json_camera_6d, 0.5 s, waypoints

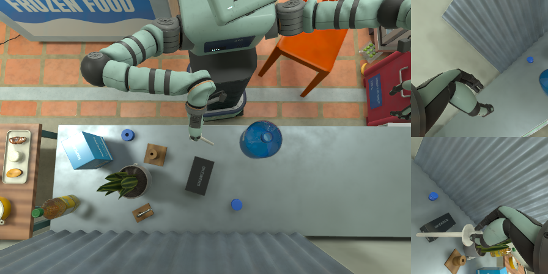R -36 -13 831, -12 20 97, -12 97 -21, 2, tips 13 30 104, 13 51 105, 5 37 54. L 492 -89 629, 1 12 99, -4 -99 12, 40, tips 13 -13 105, 18 -65 106, 4 -66 105. Base. Camera 1941, -1 -12 -99
{"right": {"position": [-0.036, -0.013, 0.831], "rotation": [0.986, 0.142, 0.092, -0.120, 0.970, -0.212], "gripper": 0.002, "thumb": [0.013, 0.030, 0.104], "index": [0.013, 0.051, 0.105], "middle": [0.005, 0.037, 0.054]}, "left": {"position": [0.492, -0.089, 0.629], "rotation": [-0.999, 0.043, 0.004, -0.042, -0.992, 0.117], "gripper": 0.040, "thumb": [0.013, -0.013, 0.105], "index": [0.018, -0.065, 0.106], "middle": [0.004, -0.066, 0.105]}, "base": [0.000, 0.000, 0.000]}

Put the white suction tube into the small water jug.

{"right": {"position": [0.068, -0.024, 0.763], "rotation": [0.973, -0.048, 0.224, 0.103, 0.965, -0.239], "gripper": 0.000, "thumb": [0.015, 0.042, 0.100], "index": [0.014, 0.040, 0.101], "middle": [0.005, 0.037, 0.053]}, "left": {"position": [0.494, -0.089, 0.629], "rotation": [-0.999, 0.044, 0.003, -0.043, -0.992, 0.116], "gripper": 0.027, "thumb": [0.013, -0.022, 0.103], "index": [0.018, -0.057, 0.104], "middle": [0.004, -0.061, 0.104]}, "base": [0.000, 0.000, 0.000]}
